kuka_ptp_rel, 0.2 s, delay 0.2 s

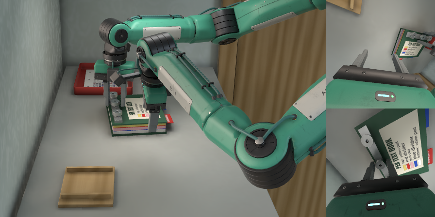R joints 59 23 -57 66 56 -95 126, 719 -199 62, 0 0 -100, -100 5 0, 35. L joints 51 23 -54 96 62 -88 70, 605 30 122, 9 -37 -93, 22 -90 38, 75. Torso joints 708. Base. Camera 538 1275 668, 2 -92 -39, -100 -4 3

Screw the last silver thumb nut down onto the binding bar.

R: PTP_REL {A1 1.63, A2 0.74, A3 -3.30, A4 -0.03, A5 2.61, A6 1.50, A7 -24.74}
